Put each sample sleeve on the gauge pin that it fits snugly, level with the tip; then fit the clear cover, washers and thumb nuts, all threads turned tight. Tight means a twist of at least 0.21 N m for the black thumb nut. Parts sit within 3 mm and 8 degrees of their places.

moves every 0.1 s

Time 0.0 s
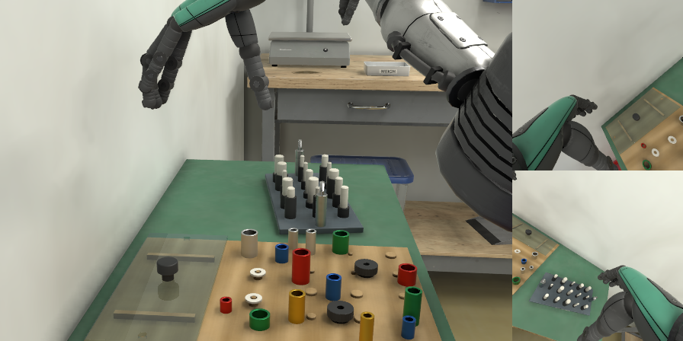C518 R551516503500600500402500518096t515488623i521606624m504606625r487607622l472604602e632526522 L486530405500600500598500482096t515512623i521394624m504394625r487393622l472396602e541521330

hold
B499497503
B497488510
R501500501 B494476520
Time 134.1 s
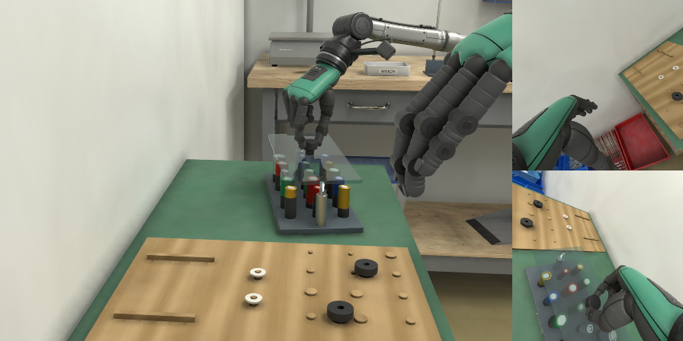C518 R522570508498600502421499438011t518528624i515563625m507545562r490543555l478542551e620535548 L540533347500600500600500499096t515512623i521394624m504394625r487393622l472396602e611533295

hold
R501499500
R501499500
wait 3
R500499500499501500500
hold
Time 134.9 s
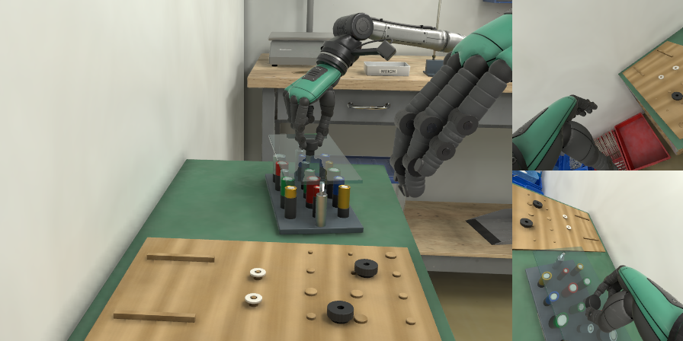C518 R523570508498600501421499439011t518528624i515563625m507545562r490543555l478542551e621535548 L540533347500600500600500499096t515512623i521394624m504394625r487393622l472396602e611533295

hold
R501500500
R501501500
R500501500
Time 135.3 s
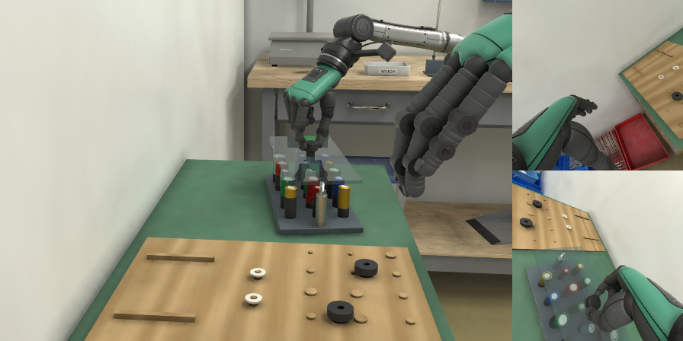C518 R523571508498600501421499439011t518528624i515563625m507545562r490543555l478542551e621535548 L540533347500600500600500499096t515512623i521394624m504394625r487393622l472396602e611533295

R500502499
R500503499
R501503500
R501504500
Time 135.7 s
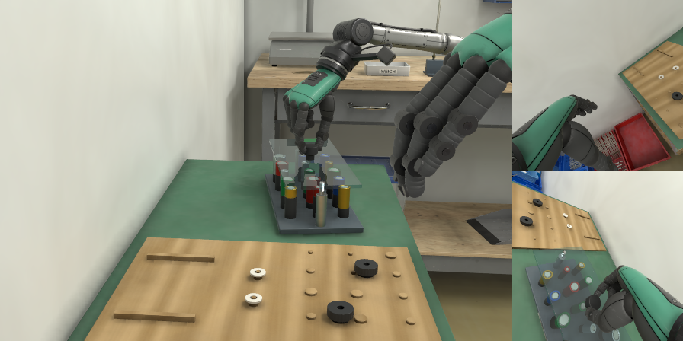C518 R523572508498600501421499439011t518528624i515563625m507545562r490543555l478542551e621535548 L540533347500600500600500499096t515512623i521394624m504394625r487393622l472396602e611533295

R501504500
R500504500
R500504500
R500505500
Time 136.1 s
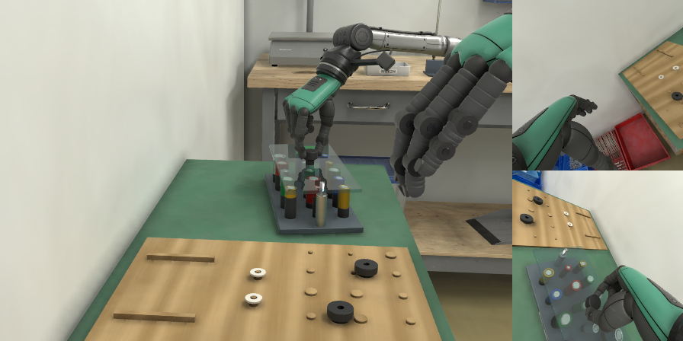C518 R523575508498600501421499439011t518528624i515563625m507545562r490543555l478542551e621536548 L540533347500600500600500499096t515512623i521394624m504394625r487393622l472396602e611533295

R501505499
R501504499
R501502500
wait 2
Rt501524492i504476491
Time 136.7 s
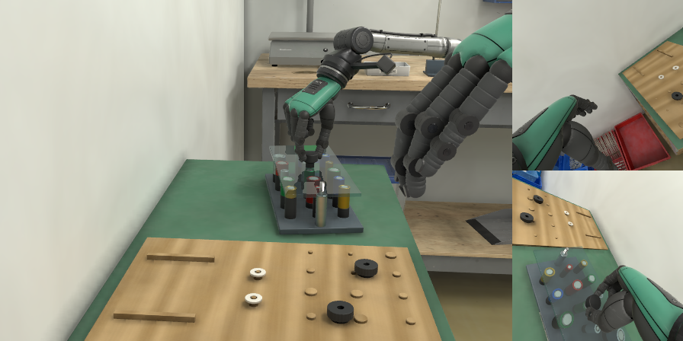C518 R523576508497600501421499439011t518528624i515563625m507545562r490543555l478542551e622536548 L540533347500600500600500499096t515512623i521394624m504394625r487393622l472396602e611533295

Rt500516496i502485496m500500501
R500502500t499500501i500509502m500498503r500499502l500500501
Rt498475502i499527502m500499507r500498504l500500503
Rt497465500i498539498m500498508r500499506l501497504
Rt498468498i500531496m499500509r500498508l501498506
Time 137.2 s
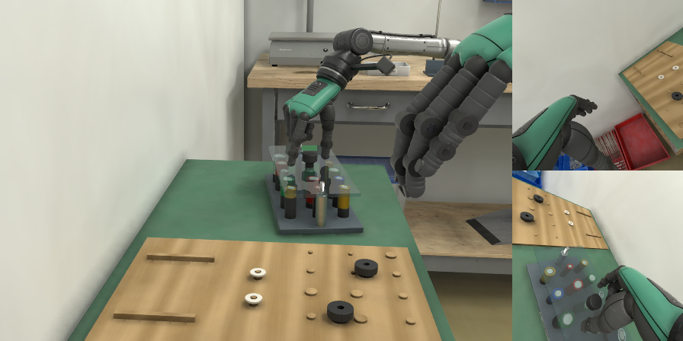C518 R523577508498600501421499439043t516508627i514589628m507543569r490542559l478541553e621536548 L540533347500600500600500499096t515512623i521394624m504394625r487393622l472396602e611533295

Rt499481497i501517496l500499503
Rt500491497l500500502
Rt500495499r500500502l500500502
hold
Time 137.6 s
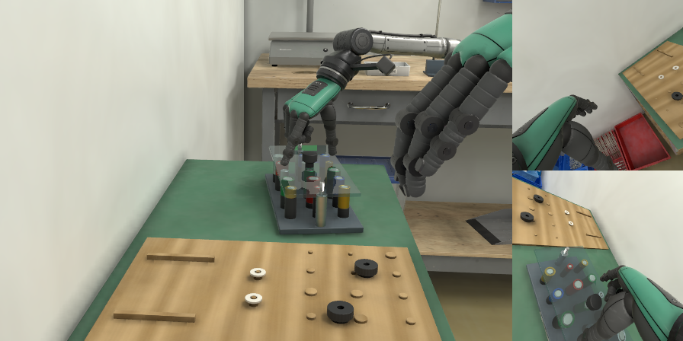C518 R523577508498600501421499439071t515488623i515606624m506543574r490540566l478539558e621536548 L540533347500600500600500499096t515512623i521394624m504394625r487393622l472396602e611533295

hold
R500493500t500504501i501499500l501500501 L500500500
R500485499t500512502i500494502
R498483492t500515501i500489502
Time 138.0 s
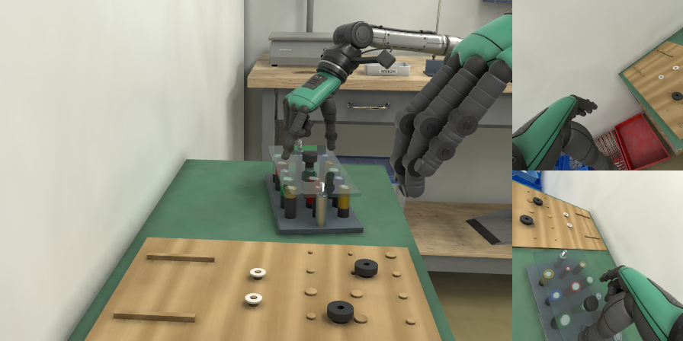C518 R522573508497600501421499439062t515495625i515602625m506543575r490540566l479539559e621536548 L540533347500600500600500499096t515512623i521394624m504394625r487393622l472396602e611533295

R494486483500499500500t500513497i500485499
R490492469500498500500t500510492i500488496
R487498458500497500500t500511485i500490490e475485492
R485503451500496500500t501510486i501489484e471482490
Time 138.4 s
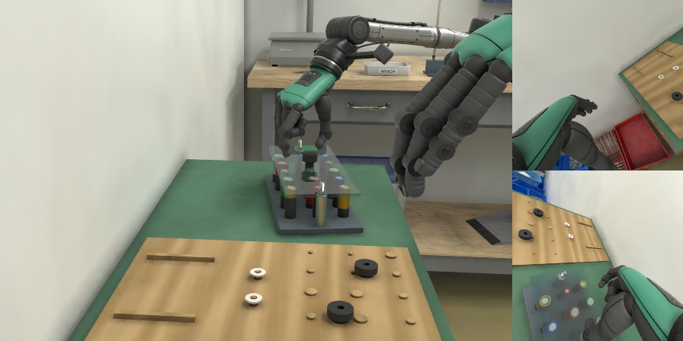C518 R518570493498600501423499436037t515512614i515584618m506543575r490540566l479539559e614531546 L540533347500600500600500499096t515512623i521394624m504394625r487393622l472396602e611533295

R484505449500496500500t501508490i501489487e467482487
R485508449500495499500t500505495i500497492e465485484
R485509450499495499500t500503498i500497498e464487481
R484509450499495500500t500504499i500499499m500500499r500500499e464488478
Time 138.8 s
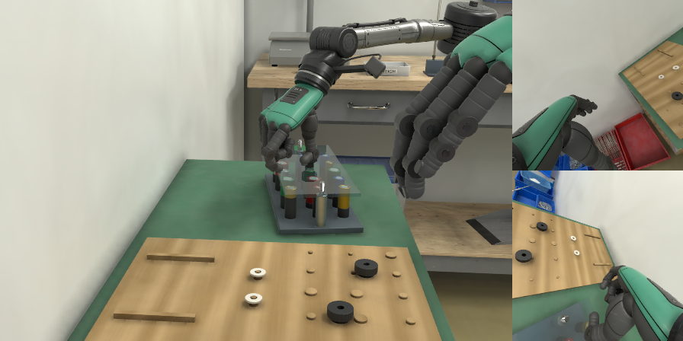C518 R512574471499600501428500431026t516518606i516576608m506543575r490540566l479539559e598524539 L540533347500600500600500499096t515512623i521394624m504394625r487393622l472396602e611533295

R484508449500495500500t501506499i501496499m500500497r500500497l500500499
R485509449500495500500t500500499i500499500m501500500r500500499l500500501
R484509450499496500500t500501500i500497500m501500500l500500499
R484511451499496500500t500497501i500500501m500500502r500500502l500500501e468496468
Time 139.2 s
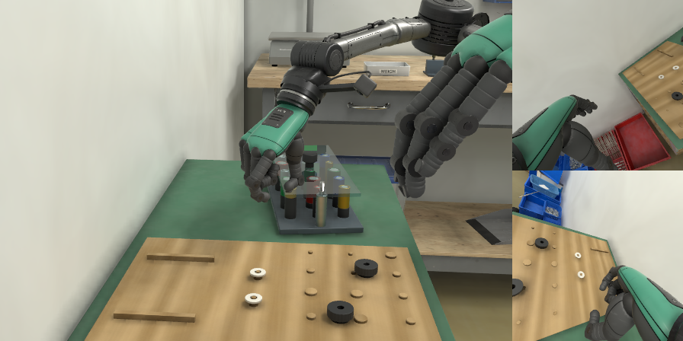C518 R505578449500600501433501426022t516521606i517573607m507543574r490540565l479539559e583521527 L540533347500600500600500499096t515512623i521394624m504394625r487393622l472396602e611533295

R485514452500496500500r500500501
R487517457500497501500
R489520465500498501500i500501500
R493522479
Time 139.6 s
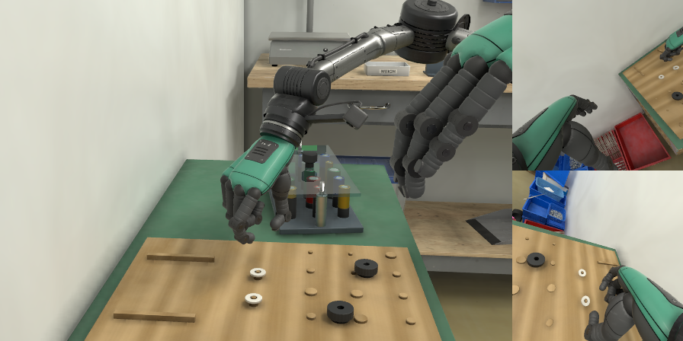C518 R500586432500600502436502423024t517519607i517574608m506543575r490540566l479539560e571522513 L540533347500600500600500499096t515512623i521394624m504394625r487393622l472396602e611533295

R497523492e493508492
R499521499499500500500e497506497
R500518500
R501513500
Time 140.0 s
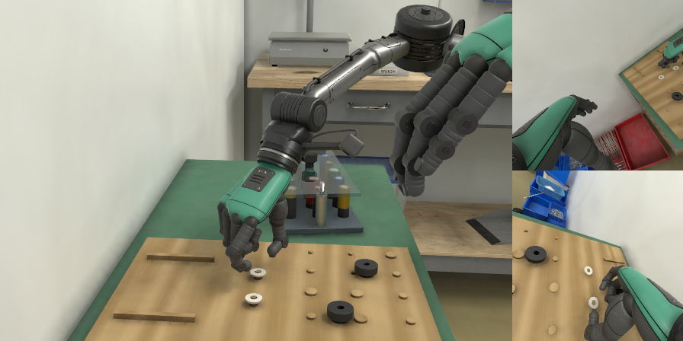C518 R499594431501600501436501423025t517519607i517575608m506543575r490540566l479539560e569525510 L540533347500600500600500499096t515512623i521394624m504394625r487393622l472396602e612533295

R501509500
R500504500
hold
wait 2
R499502501t500504500i500495500
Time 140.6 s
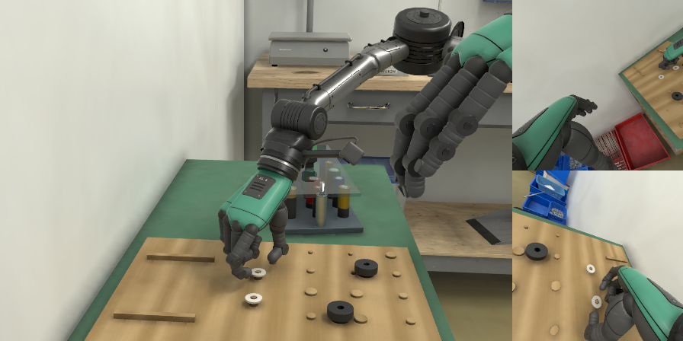C518 R500596431500600501436501423025t517519607i517575608m506543575r490540566l479539560e569526510 L540533347500600500600500499096t515512623i521394624m504394625r487393622l472396602e612533295

R498505502
R498505501i500495500
R499503500i500495500
R500501500t501503500i501495500
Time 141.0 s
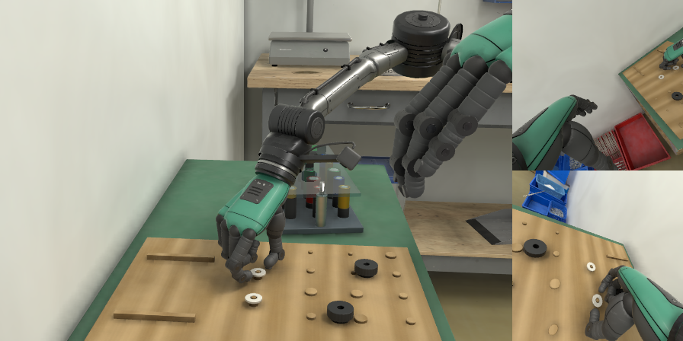C518 R499598431501600501436501423018t517523607i517569608m506543575r490540566l479539560e569528510 L540533347500600500600500499096t515512623i521394624m504394625r487393622l472396602e612533295

Ri501495500
Rt501503500i501495500
Rt500503500i500495500
Rt500504500i500495500
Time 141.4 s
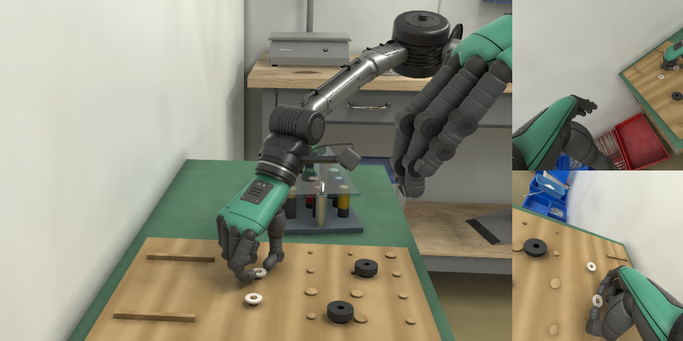C518 R499598431500600501436501423011t518527607i518563608m506543575r490540566l479539560e569528510 L540533347500600500600500499096t515512623i521394624m504394625r487393622l472396602e612533295

Rt500504500i500500499
Rt500504499i500500499
Rt500500499i501497499
R500497500t500501498i501494498m500500498r500500498l500500498
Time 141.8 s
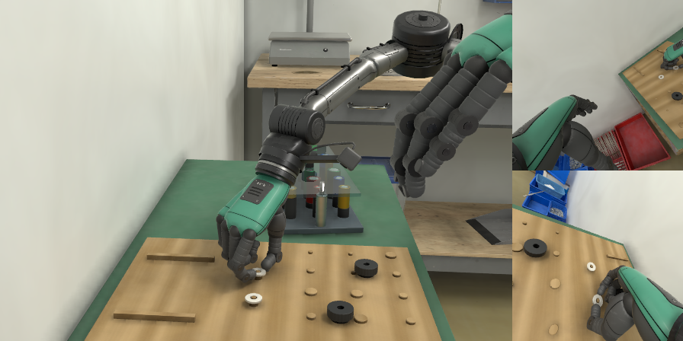C518 R499598431500600501436501423008t517530607i518563608m506543575r490540566l479539560e569528510 L540533347500600500600500499096t515512623i521394624m504394625r487393622l472396602e612533295

R500493501m500500497r500500497
R502485508t500504499i500494498m500500497l501500497
R504478517i501494498m500500497r500500497
R506474529500499500500t501505498m500500497r500500497l501501498
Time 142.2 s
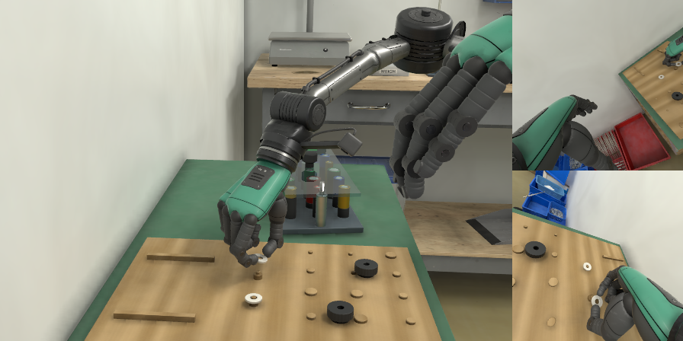C518 R499592435500600501436501423008t517529607i518561608m506543571r490540563l479539557e571526513 L540533347500600500600500499096t515512623i521394624m504394625r487393622l472396602e612533295

R508474538500498500500t501506496i501493497m500500497r500500497l500500498e522492528
R510477545
R511482548500498500500m500500497r500500497l500500498
R511486550500498499500
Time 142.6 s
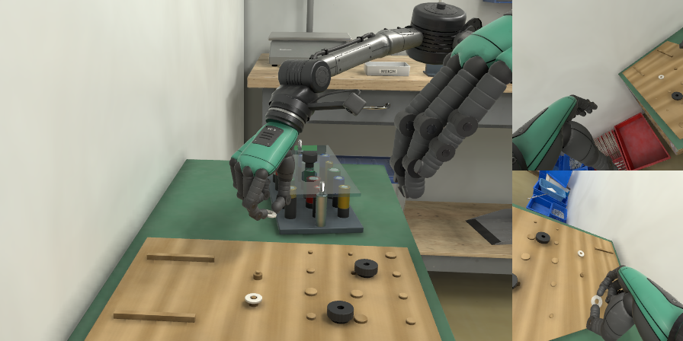C518 R503584450500600501437500422008t518529608i518561608m506543568r490540560l479540555e581525526 L540533347500600500600500499096t515512623i521394624m504394625r487393622l472396602e611533295

R511490552500498499500m500500497r500501497l500501498e527505525
R511493552500497499500e527505522
R511493552m500501498l500501498
R511493552501498500500t500506496m500501498r499501499
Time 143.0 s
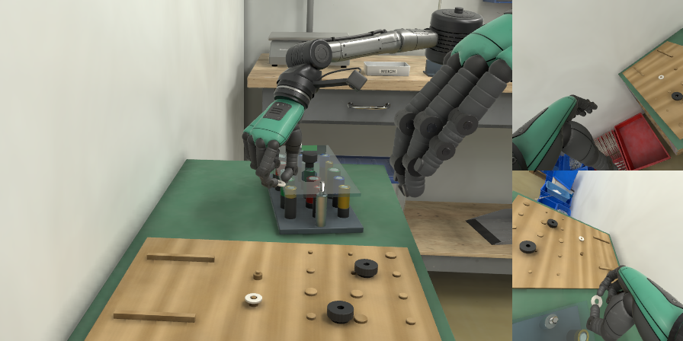C518 R507579475500600500441500419008t518529608i518561608m506544565r490541557l478541552e593527537 L540533347500600500600500499096t515512623i521394624m504394625r487393622l472396602e612533295

R511494552501497500500
R510494552500497499500
R510493552500497499500m500501499r500502499l500501499
R511493552e519502509
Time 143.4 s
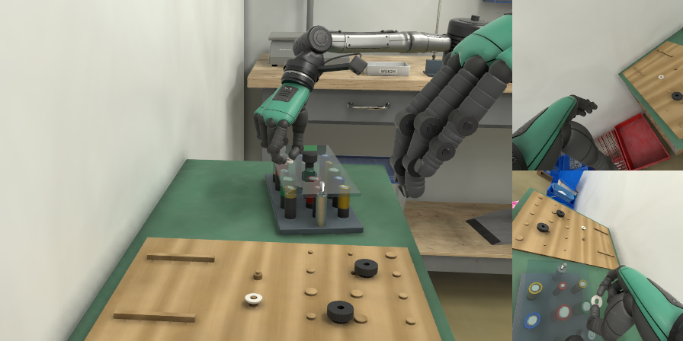C518 R512576498500600500444500417008t518529608i518561608m506545563r490542556l478541551e603531542 L540533347500600500600500499096t515512623i521394624m504394625r487393622l472396602e612533295

R511494552501498499500
R511495552501497499500
R511496551
R511499550500498500500
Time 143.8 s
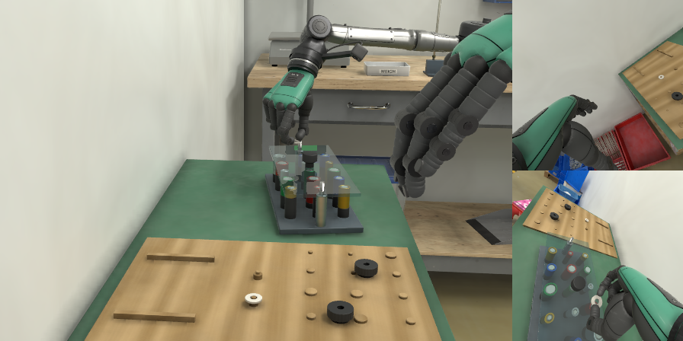C518 R516574520500600500447500415009t518529608i518561608m506545563r490543556l478542550e609533545 L540533347500600500600500499096t515512623i521394624m504394625r487393622l472396602e611533295

R510502548
R509507541501499499500
R507509531501499499500
R504508520
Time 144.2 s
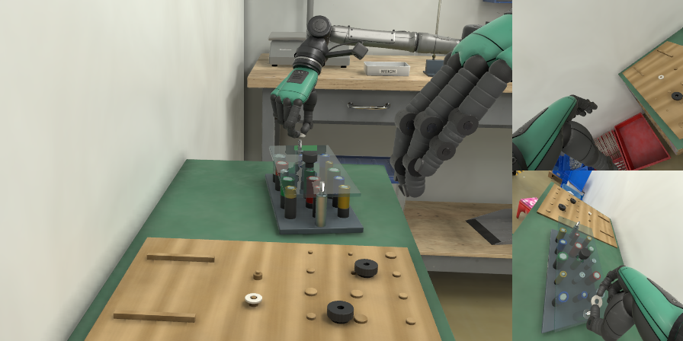C518 R520576538500600500449500414009t518529608i518561608m506545563r490543556l478542550e611534546 L540533347500600500600500499096t515512623i521394624m504394625r487393622l472396602e611533295

R502506511
R501503504
hold
Rt500506495i501494498
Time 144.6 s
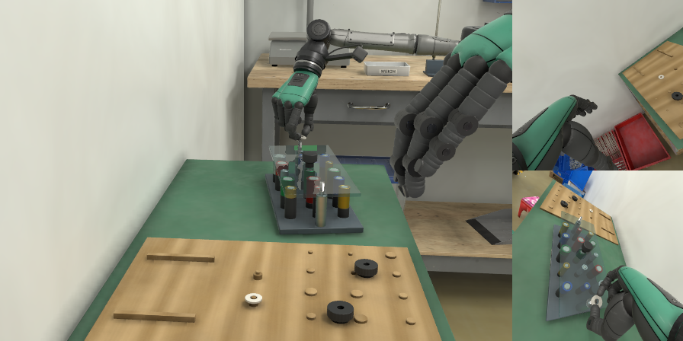C518 R520578541500600501449501414009t518529608i518561608m506545563r490543556l478542550e610535546 L540533347500600500600500499096t515512623i521394624m504394625r487393622l472396602e611533295

R500500500
hold
R500501499
R499502499499500500500
